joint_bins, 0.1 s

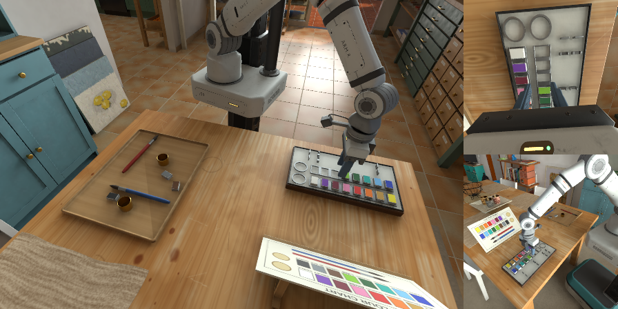R joints -67 46 88 0 46 -37, 293 559 66, 0 0 -100, -97 -25 0, 38. Torso joints 454. Camera 866 519 574, -62 -36 -70, -52 86 1

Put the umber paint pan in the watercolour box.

134 124 137 128 123 120 89 128
